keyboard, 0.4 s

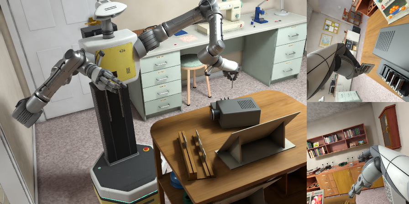R -175 542 1074, 85 46 -27, -5 -43 -90, 104, tips 9 -10 133, 25 112 135, 7 113 135, -11 113 131. L 377 751 1462, 26 84 47, -94 11 33, 0, tips 17 -43 134, 18 -57 136, 7 -49 68, -11 -46 60. Base. Camera 955, -4 51 86, 100 8 0

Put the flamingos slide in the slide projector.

L> d12 f51 w23 q16 thumb 0 1 0
